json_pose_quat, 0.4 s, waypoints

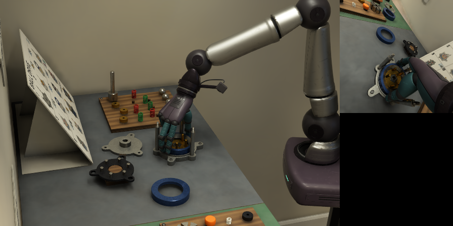R 495 119 18, -1 -1 -100, 57 82 -1, 95, tips 14 -8 124, 24 103 125, 6 102 126, -10 43 56, -22 42 51. Base. Camera 454 1466 844, 4 -88 -48, -100 -6 3
{"arm": {"position": [0.495, 0.119, 0.018], "rotation": [0.004, -0.298, -0.954, 0.005], "gripper": 0.095, "thumb": [0.014, -0.008, 0.124], "index": [0.024, 0.103, 0.125], "middle": [0.006, 0.102, 0.126], "ring": [-0.010, 0.043, 0.056], "little": [-0.022, 0.042, 0.051]}, "base": [0.000, 0.000, 0.000]}

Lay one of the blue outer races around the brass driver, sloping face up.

{"arm": {"position": [0.495, 0.119, 0.019], "rotation": [0.005, -0.298, -0.954, 0.006], "gripper": 0.096, "thumb": [0.014, -0.012, 0.122], "index": [0.024, 0.107, 0.124], "middle": [0.006, 0.105, 0.126], "ring": [-0.011, 0.043, 0.055], "little": [-0.021, 0.041, 0.052]}}
